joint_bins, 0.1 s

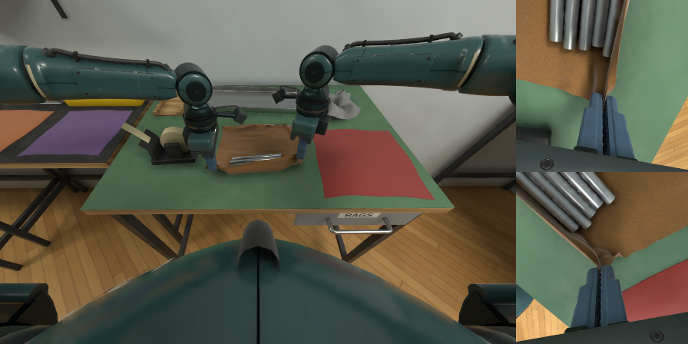R joints 104 30 -107 94 105 -81 -4, 464 -116 881, -7 -1 -100, 90 -43 -6, 2. L joints 104 33 -110 102 103 -77 -22, 439 122 862, -6 0 -100, -100 -4 6, 2. Torso joints 305. Base. Head 0 50. Camera 106 0 1228, 64 0 -77, 0 -100 0

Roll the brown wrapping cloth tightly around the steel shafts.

128 128 128 127 129 127 129 1 128 128 128 128 128 128 128 13 128 128 128 128 128 128
